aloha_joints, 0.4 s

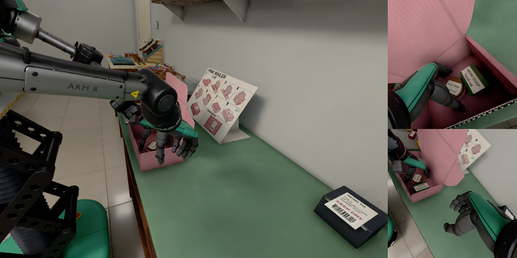R joints 113 84 -126 107 101 -42 -12, 445 -335 166, -12 8 -99, 87 49 -7, 43, tips 15 18 125, 21 76 125, 4 76 125, -12 77 122, -27 78 109. L joints 63 8 -95 82 23 -73 89, 472 -87 26, 0 -1 -100, -100 0 0, 94, tips 15 8 124, 21 -102 126, 4 -101 126, -13 -101 122, -28 -99 105. Torso joints 316. Base. Camera 312 -688 457, 43 76 -49, 89 -44 9
[1.098, 0.143, -1.661, 1.427, 0.404, -1.269, 1.550, 0.98, 0.015, 0.008, 0.124, 0.021, -0.102, 0.126, 0.004, -0.101, 0.126, -0.013, -0.101, 0.122, -0.028, -0.099, 0.105, 1.967, 1.465, -2.200, 1.869, 1.766, -0.726, -0.209, 0.45, 0.015, 0.018, 0.125, 0.021, 0.076, 0.125, 0.004, 0.076, 0.125, -0.012, 0.077, 0.122, -0.027, 0.078, 0.109, 0.316, 0.000, 0.000, 0.000]

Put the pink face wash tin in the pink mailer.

[1.193, 0.213, -1.583, 1.609, 0.501, -1.410, 1.510, 0.98, 0.015, 0.008, 0.124, 0.021, -0.102, 0.126, 0.004, -0.101, 0.126, -0.012, -0.102, 0.122, -0.028, -0.101, 0.104, 1.967, 1.465, -2.200, 1.868, 1.766, -0.725, -0.209, 0.45, 0.015, 0.018, 0.125, 0.021, 0.076, 0.125, 0.004, 0.076, 0.125, -0.012, 0.076, 0.121, -0.027, 0.078, 0.109, 0.316, 0.000, 0.000, 0.000]
